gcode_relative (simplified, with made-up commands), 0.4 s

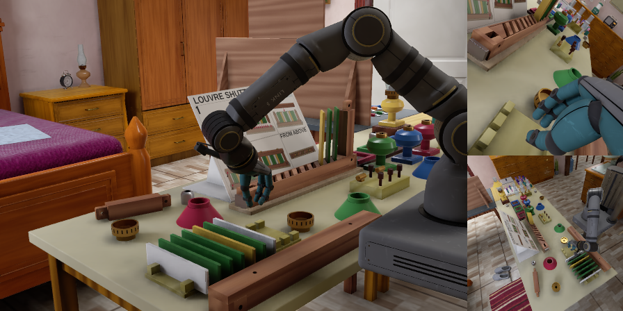R 428 171 97, 16 -9 -98, -14 -99 6, 12, tips 13 27 104, 20 52 105, 6 52 105. Base. Camera -262 1007 479, 64 -72 -25, -75 -66 -3

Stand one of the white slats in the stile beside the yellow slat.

G91 G1 X-7.7 Y36.4 Z-20.6 A3.5 B5.8 C2.8 S12.7
